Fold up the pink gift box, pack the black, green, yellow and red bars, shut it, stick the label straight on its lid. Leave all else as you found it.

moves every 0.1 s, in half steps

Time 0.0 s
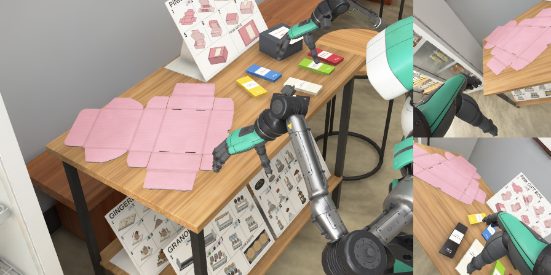C538 R558728631500600500404500528096t515488623i521606624m504606625r487607622l472604602e644729654 L510723501501600500596499471096t515512623i521394624m504394625r487393622l472396602e558718424

hold
Lm500502500
Li498500500m500519499r500511501l500502501
Li496500500m500544485r500542494l502524507
Li495500500m501554462r502563467l506554496
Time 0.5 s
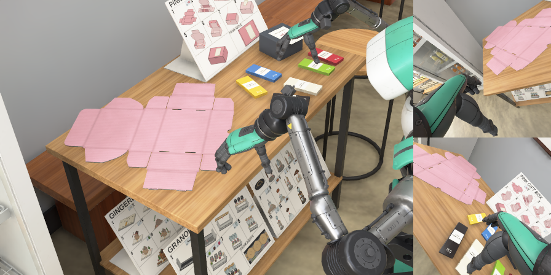C538 R558728631500600500404500528096t515488623i521606624m504606625r487607622l472604602e644729654 L510723501501600500596499471085t515512623i518395624m504430616r487425619l473413608e558718424

Lm502539457r503549448l507560468
Li498500500m502516471r502521458l504536455
Ll501510466
Lm500501494l500500487
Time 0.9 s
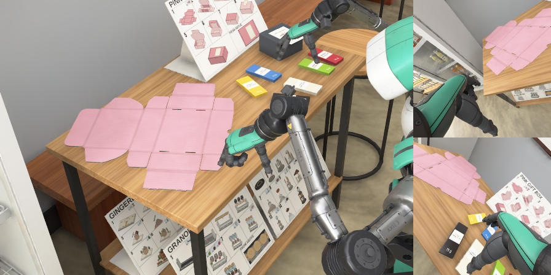C538 R558728631500600500404500528096t515488623i521606624m504606625r487607622l472604602e644729654 L510723501501600500596499471071t515512623i515395624m506456579r490461570l478462564e558718424

Lm500500495r500500498
Lr500500498l501500498 B502499502
Lr500500498 B508496506
Lr500500498 B515492512
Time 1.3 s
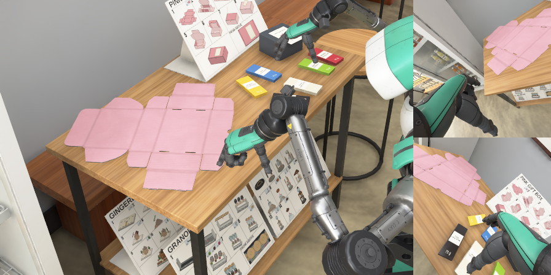C538 R556728631500600500404500527096t515488623i521606624m504606625r487607622l472604602e642729655 L509722500501600500596499472072t515512623i515394624m506456574r490461568l479462561e558718425

L497502502l500499499 B522489518
B528486522
Lr500499499l500499499 B533484525
B535483527
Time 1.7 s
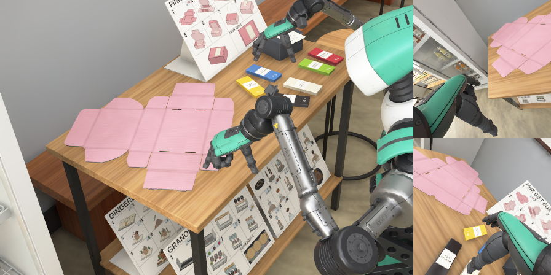C538 R537728633500600500402500521096t515488623i521606624m504606625r487607622l472604602e624729662 L500723500501600500598499478072t515512623i515394624m506456574r490460567l479461560e555718427

B534483528
B532483526
B530485524
B525488520
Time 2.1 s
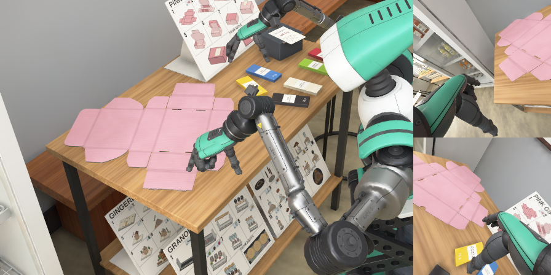C538 R518728634500600500401500513096t515488623i521606624m504606625r487607622l472604602e602729670 L491723499501600500599499486072t515512623i515394624m506456574r490460566l479461560e551718430

R502498499 B518491515
B511494509
hold
hold
